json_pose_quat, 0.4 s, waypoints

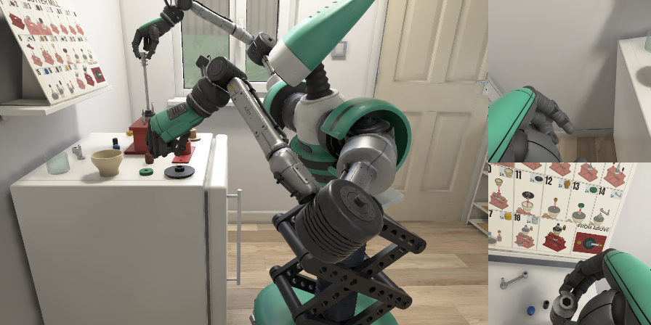R 557 -415 1173, 24 32 -92, 83 -55 2, 22, tips 15 28 124, 23 66 125, 7 65 125, -10 43 56, -22 42 51. L 519 98 991, 7 -42 -91, -99 -13 -1, 18, tips 15 -23 124, 15 -70 126, 7 -43 74, -10 -40 66, -22 -39 60. Base. Camera 539 794 1219, -25 -90 -35, -96 27 2
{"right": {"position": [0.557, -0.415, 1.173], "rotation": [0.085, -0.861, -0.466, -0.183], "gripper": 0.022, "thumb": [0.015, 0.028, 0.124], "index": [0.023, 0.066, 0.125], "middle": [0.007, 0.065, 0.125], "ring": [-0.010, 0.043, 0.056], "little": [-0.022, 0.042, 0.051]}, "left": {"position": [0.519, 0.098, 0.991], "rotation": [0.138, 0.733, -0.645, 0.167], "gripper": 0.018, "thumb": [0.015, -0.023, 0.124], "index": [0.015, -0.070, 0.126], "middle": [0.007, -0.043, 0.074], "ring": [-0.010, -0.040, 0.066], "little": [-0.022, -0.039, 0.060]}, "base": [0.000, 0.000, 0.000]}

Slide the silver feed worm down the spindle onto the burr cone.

{"right": {"position": [0.557, -0.416, 1.072], "rotation": [0.090, -0.859, -0.471, -0.182], "gripper": 0.008, "thumb": [0.016, 0.038, 0.122], "index": [0.023, 0.061, 0.124], "middle": [0.006, 0.060, 0.123], "little": [-0.021, 0.041, 0.051]}, "left": {"gripper": 0.019, "index": [0.015, -0.069, 0.126], "middle": [0.006, -0.043, 0.074], "ring": [-0.010, -0.041, 0.065], "little": [-0.021, -0.039, 0.059]}}
